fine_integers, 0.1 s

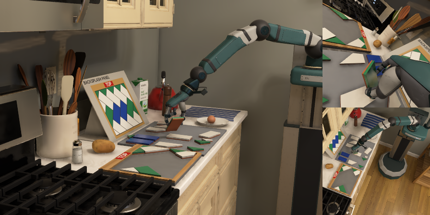R 565 -541 88, 1 0 -100, 67 -75 0, 31, tips 16 15 124, 16 77 125, 6 45 63. Base. Camera 2345 90 540, -91 -36 -20, -37 93 3
56547,-54129,8842,29337,11204,115,3093,1556,1500,12446,1551,7736,12520,650,4450,6300,0,0,0

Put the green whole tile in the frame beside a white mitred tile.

56870,-54079,8665,29341,11229,48,1564,1606,2667,12321,1640,6657,12356,650,4452,6290,4193,34,198
